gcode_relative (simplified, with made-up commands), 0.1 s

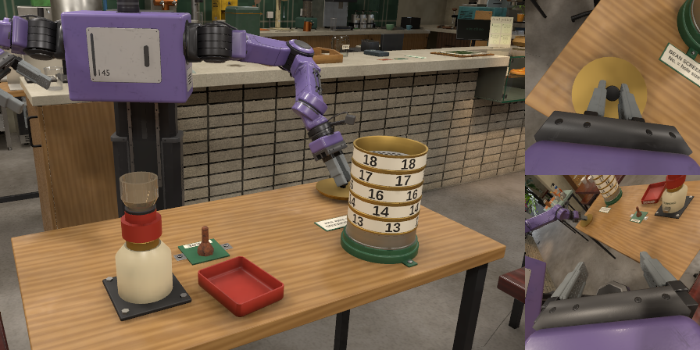R 487 -112 281, 2 85 -52, 92 -22 -33, 94. L 322 601 39, 35 44 -82, 78 -62 0, 25. Base. Camera 1564 365 491, -94 2 -34, 1 100 2

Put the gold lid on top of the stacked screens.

T2 G91 G1 X0.0 Y0.0 Z7.4 A0.0 B0.0 C0.0 S15.0
